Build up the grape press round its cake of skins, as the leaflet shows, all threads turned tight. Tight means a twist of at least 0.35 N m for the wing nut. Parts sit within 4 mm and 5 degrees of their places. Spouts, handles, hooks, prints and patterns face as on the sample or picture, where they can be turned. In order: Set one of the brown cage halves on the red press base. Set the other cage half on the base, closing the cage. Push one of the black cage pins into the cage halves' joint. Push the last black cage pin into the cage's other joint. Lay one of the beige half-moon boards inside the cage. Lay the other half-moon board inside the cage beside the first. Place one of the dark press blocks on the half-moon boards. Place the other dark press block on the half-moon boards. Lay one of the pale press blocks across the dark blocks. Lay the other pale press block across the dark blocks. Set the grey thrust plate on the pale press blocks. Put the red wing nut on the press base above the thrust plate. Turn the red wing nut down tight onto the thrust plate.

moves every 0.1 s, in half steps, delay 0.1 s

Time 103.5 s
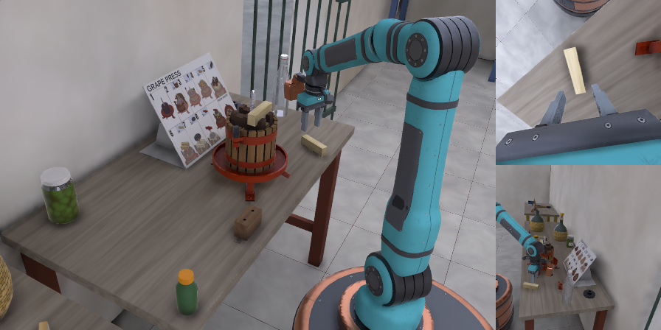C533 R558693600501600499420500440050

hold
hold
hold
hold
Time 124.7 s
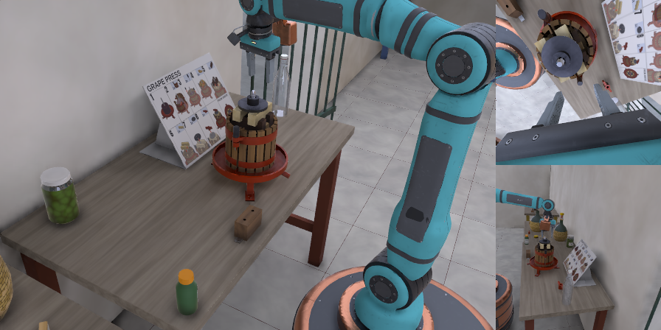C533 R512634569509599510426500567057

R528578626515478487500
R522588622515476491500
R520596618515476491500
R518600615512474493500
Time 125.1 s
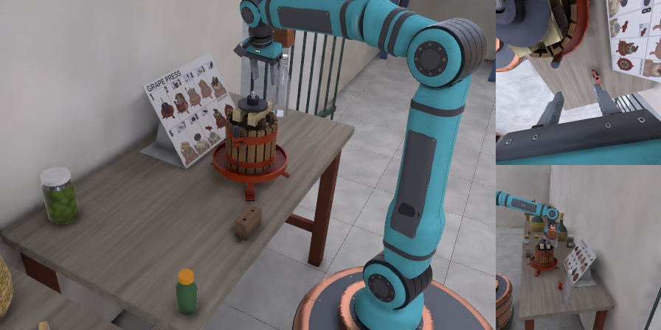C533 R516646589514597519418500557057

R517604611512474493500
R517606609512474495500
R515608605512474495500
R513612603510474497500
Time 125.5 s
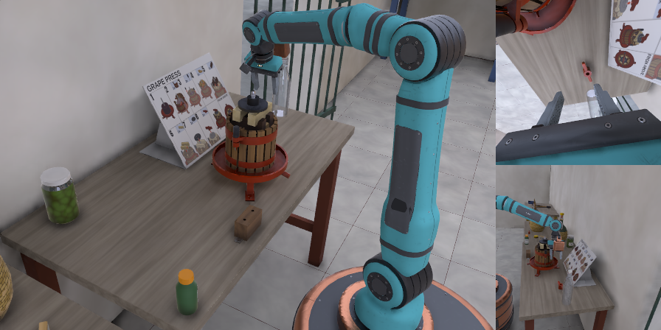C533 R518662607514595527411500545057

R512616597510476497500
R510618585510478499500
R510616569508482499500
R507602543506488498500
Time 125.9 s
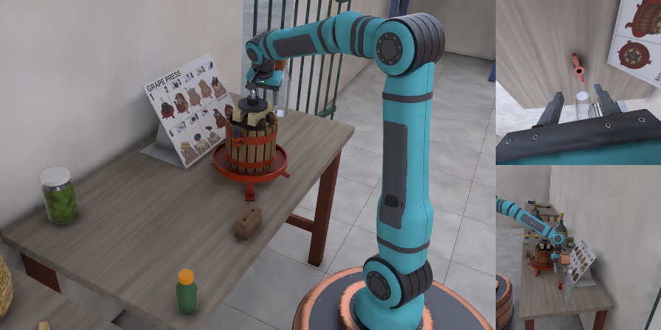C533 R520681623512593533406500533057

R503582522
R500554506
R500532500
hold
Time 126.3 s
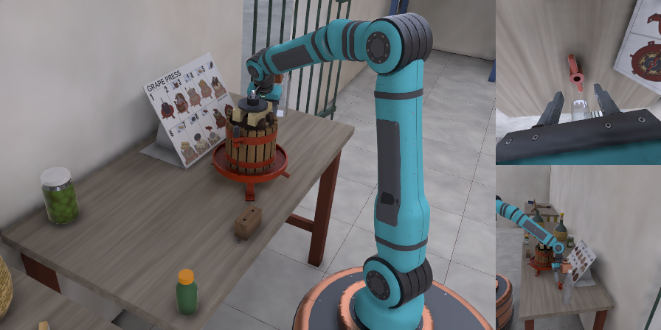C533 R521694627511593536404500529057

hold
hold
hold
R500514498
R500528498
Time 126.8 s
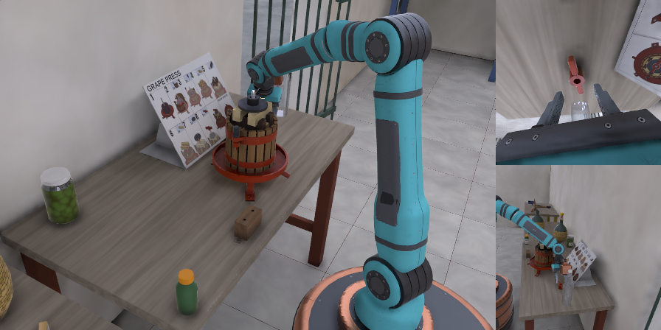C533 R521695627511593536404500529057

R500544498
R498548498
R500546498
R500536498
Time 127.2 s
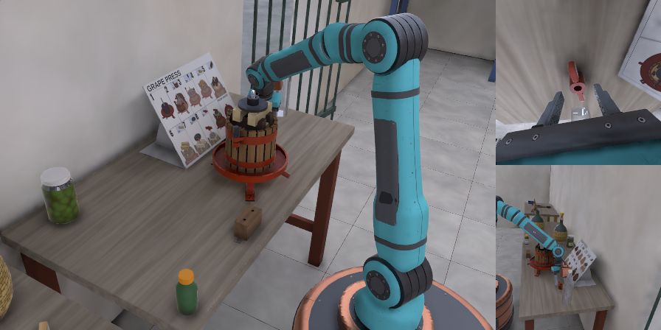C533 R521701627511593536404500529057

R500522498
hold
R500502498
R500500498500500500460
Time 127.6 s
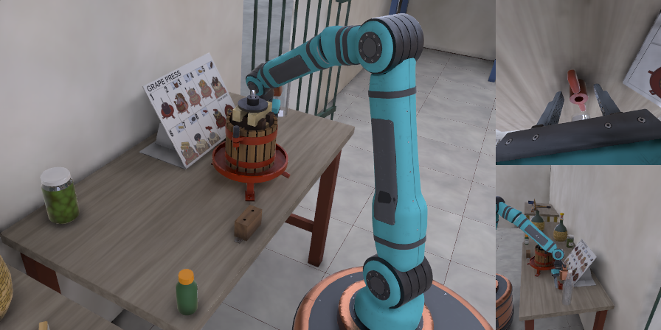C533 R521706627511593536404500529057

R500498498500500500460
R500498498500500500460
R500496498500500500467
hold
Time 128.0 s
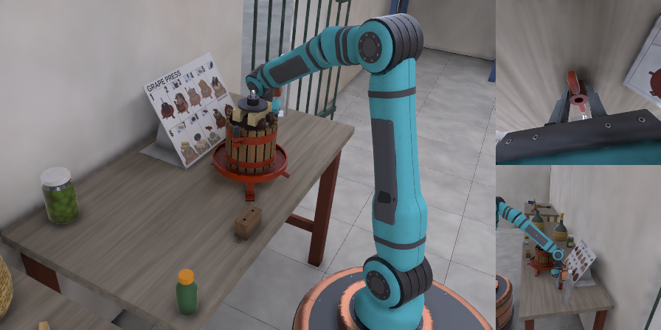C533 R521706627511593536404500529031

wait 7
R498476498
R498454496500498500500
R495416486500488502500
R494384474500474502500
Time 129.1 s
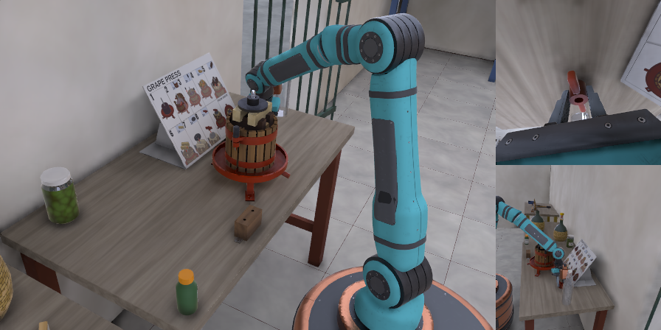C533 R520703627511593535404501529031

R489364459502460502500
R485356447502448500500
R482358437502440500500
R481358431500434500500
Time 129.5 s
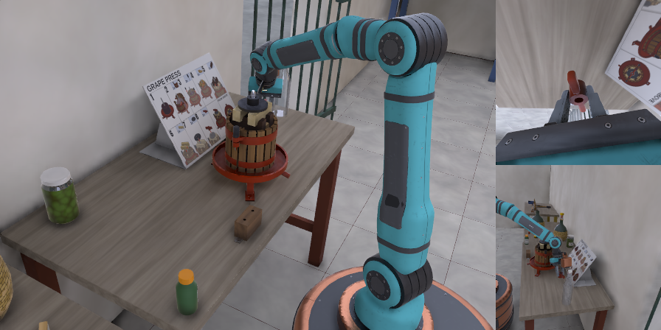C533 R519682621503593537400500507031

R479362424500430500500
R477362420500428500500
R477364416500428500500
R478366412500428502500
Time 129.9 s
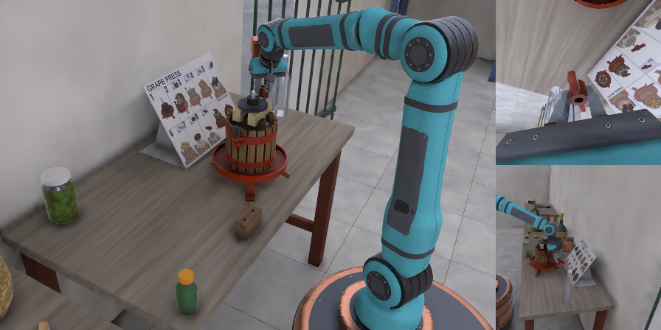C533 R515661609489593536405500469031

R480370408500430502500
R478374402500430502500
R479378396500432500500
R479382392500434500500
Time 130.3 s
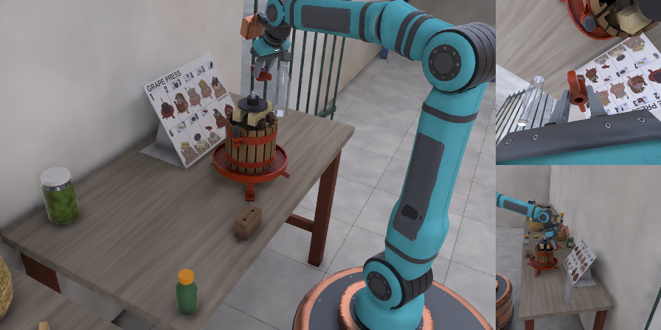C533 R512641594476593529424500436031

R480390384500434500500
R480400376498436500500
R481422364498432500500
R479450358498432502500
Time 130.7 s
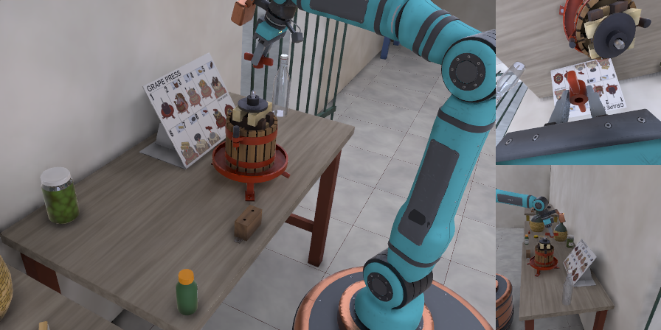C533 R508624576468593519451501413031

R481494368498436502500
R485532389498444502500
R491556425498462500500
R497560460
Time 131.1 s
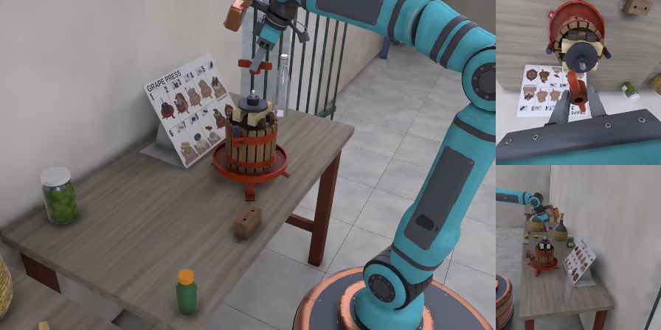C533 R505623556463593507484501401031

R499548484
R500532494
hold
R502504498
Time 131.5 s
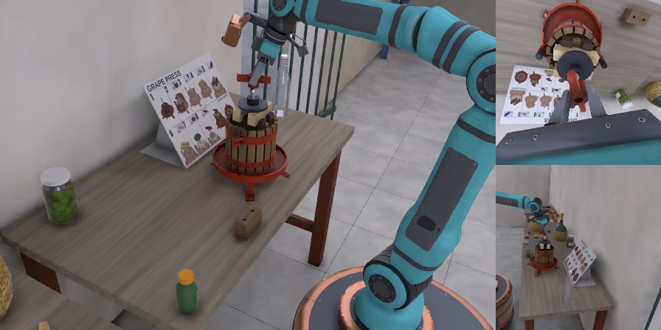C533 R505631553463593504489500401031

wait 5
R502498500
hold
hold
R502500498
R502504498
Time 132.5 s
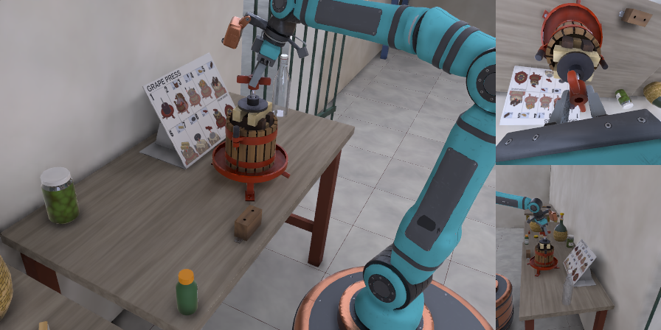C533 R505632553463593504489500401031

R502508498
R502512498
R502512498
R502512498
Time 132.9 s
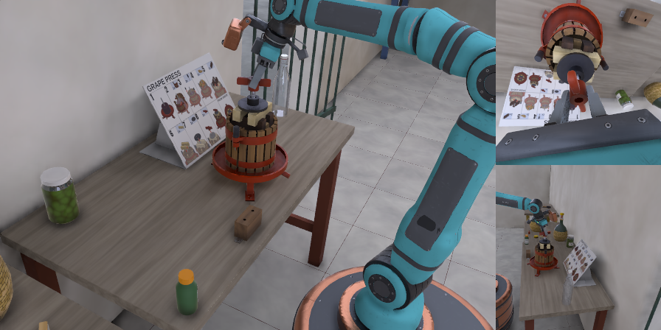C533 R505633553463593504489500401031

R502510500
R502506498
R502496498
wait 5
R502496498500526500500
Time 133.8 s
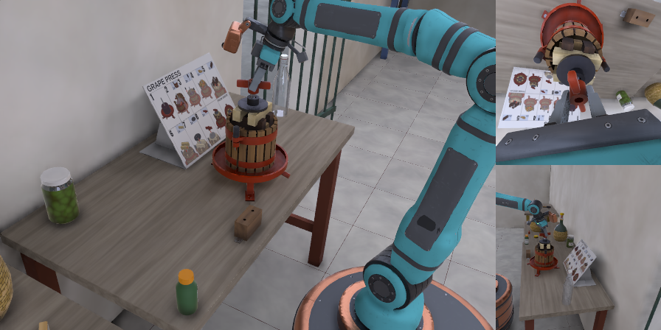C533 R505635553463593504489500401031

R502496500500554500500
R502496500500584500500
R504498500500600500500
R504498500500608500500
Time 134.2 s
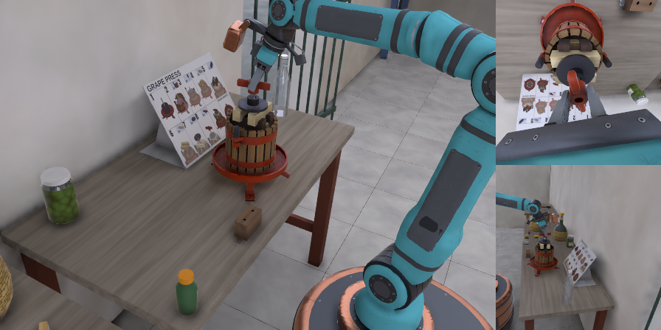C533 R505635553465593512467500406031

R504498500500610500500
R504498500500612500500
R504498500500612500500
R504498500500614500500
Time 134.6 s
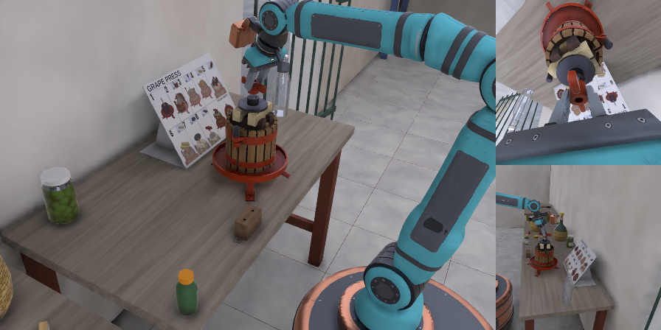C533 R505635554478593530420500441031

R504498500500616500500
R504498498500606500500
R504500498500592500540
R504500498500564500540
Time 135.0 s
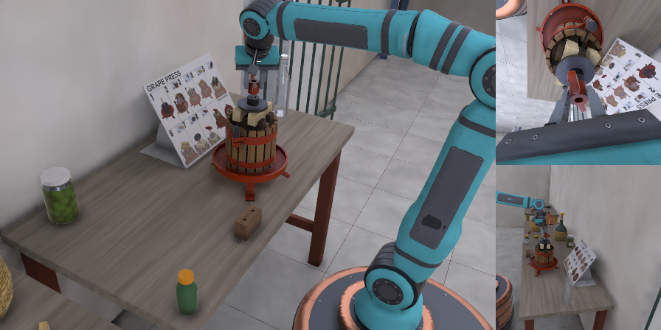C533 R506635554500593537400500499031

R502500500500538500540
R502498500500516500540
R502498498500506500539
R502498498
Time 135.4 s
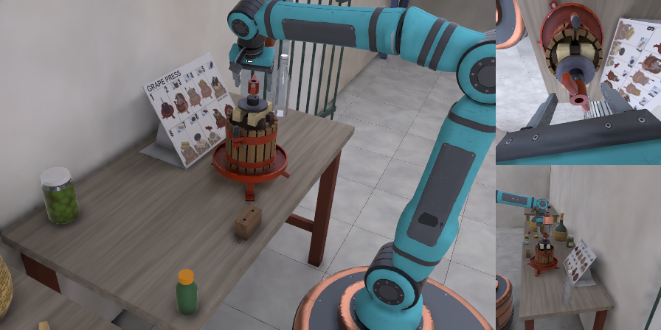C533 R506635554510593536404500527092

hold
R502500498484500505500
R502502496463500510500
R500500496447500517500
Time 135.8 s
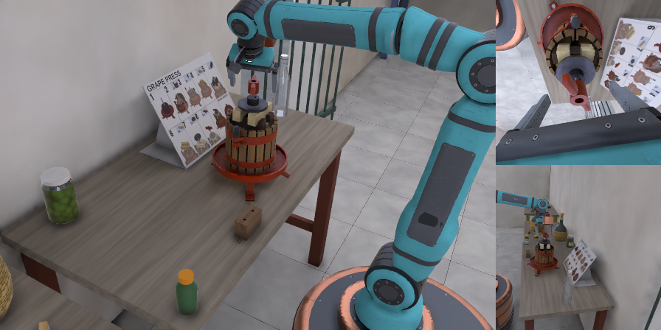C533 R506635554510593535404500528110

R498500496439498518500
R498496496451498515500
R500496498469498510500
hold
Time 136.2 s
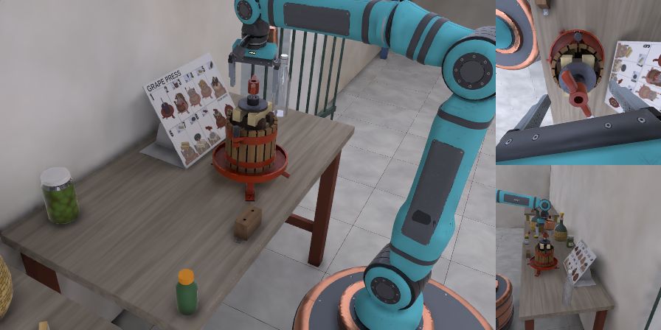C533 R506636553502600506404500527110

hold
hold
hold
R513498511
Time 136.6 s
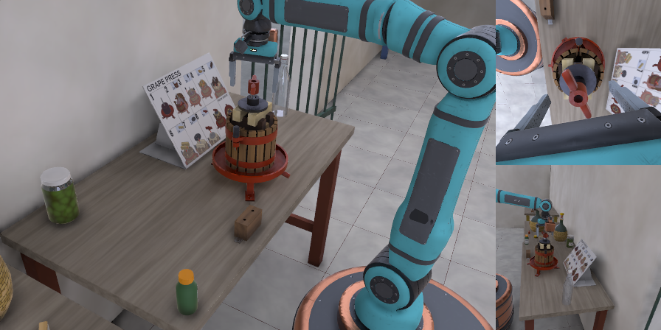C533 R506636553500600500404500527110

R528498524500496500500
R556498534500492500500
R580498535500488500500
R597498524502486500500
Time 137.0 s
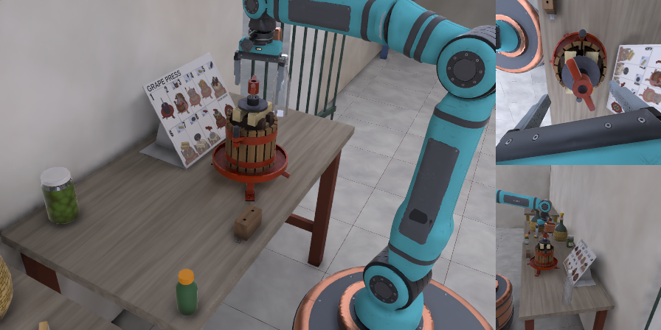C533 R510636557500600500403500524110

R602498511502482500500
R591500484502482498500
R577498459500480498500
R548500435500482498500
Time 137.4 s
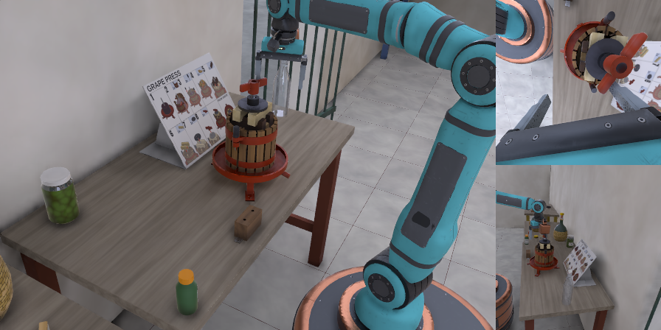C533 R526636558500600500401500515110

R517500421500480500500
R479500424500482500500
R448500438500480500500
R424500467500480500500
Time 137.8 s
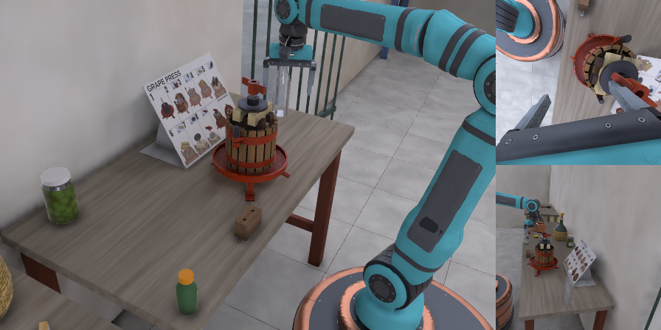C533 R528636547500600500400500505110

R414500498500480500500
R420500535500482500500
R434500564500482500500
R464500586500482502500
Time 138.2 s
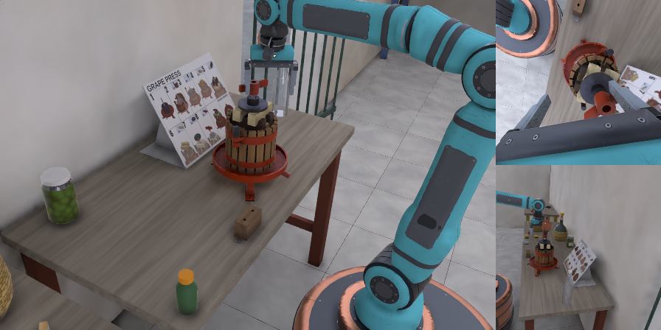C533 R515636547500600500400500494110

R496500596500480502500
R532498590500482502500
R561498572500482500500
R579498541500482500500
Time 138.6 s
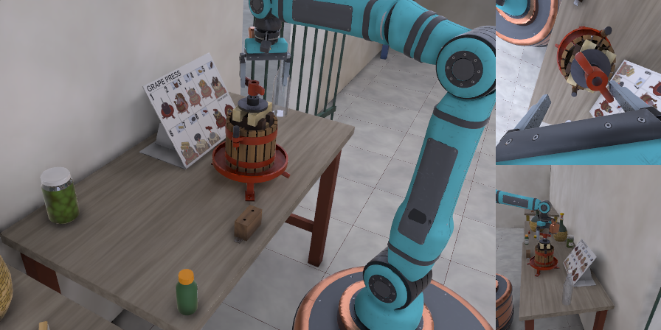C533 R514637562500600500401500484110

R588498508500482500500
R578500473502480500500
R560500444502480500500
R525500425502480500500
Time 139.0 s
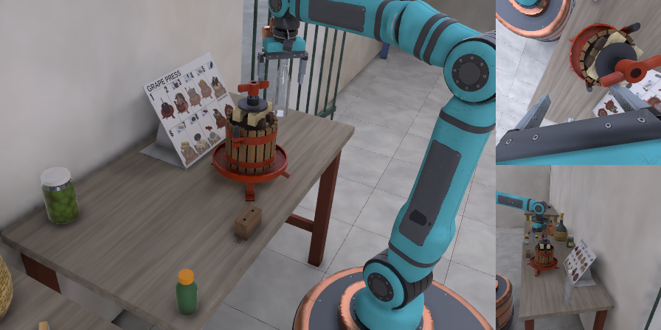C533 R527637563499600500404499473110

R493500419500482498500
R456500433500482498500
R431500453500482500500
R413500486500480500500
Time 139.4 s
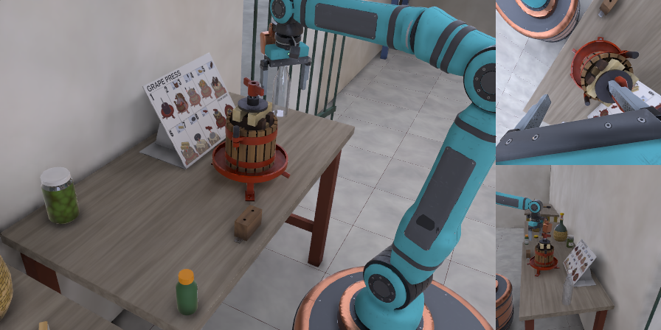C533 R525637552500600500407500464110

R409500516498480500500
R422500551498480500500
R443500576500482502500
R480500591500482502500
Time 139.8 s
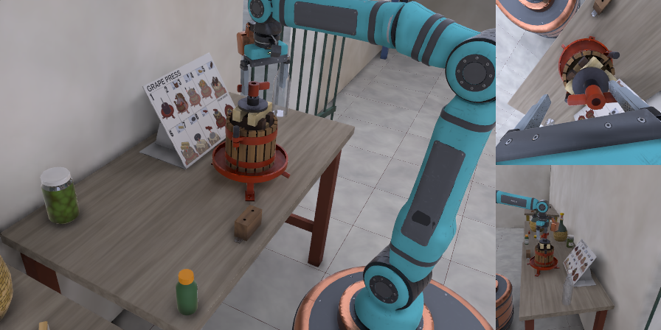C533 R512637555501600500412501453110

R512500593500482502500
R547498579500482500500
R570500557500482500500
R583498519502482500500
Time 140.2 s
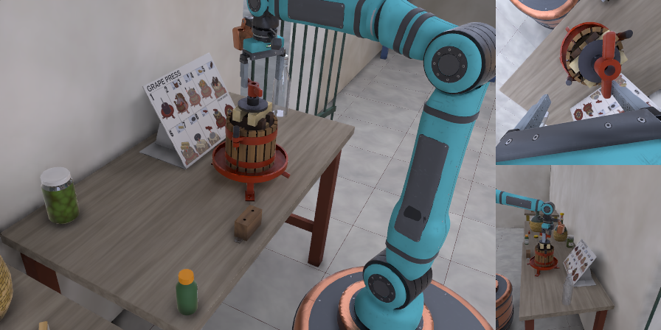C533 R513638569500600499417500445110

R581498485502480500500
R563498452502480500500
R539500430500480500500
R503500420500482500500
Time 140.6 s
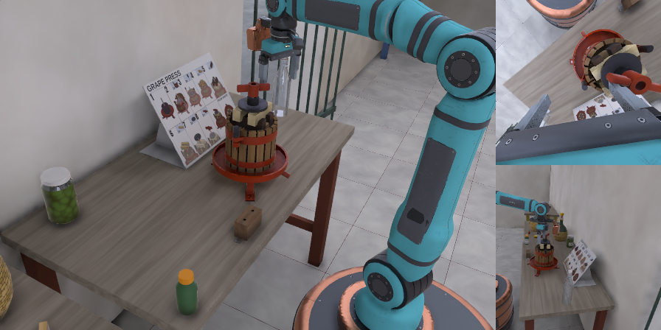C533 R525638567500600500423500436110

R469500422500482500500
R438500440500480500500
R416500466500480500500
R408500502500480500500
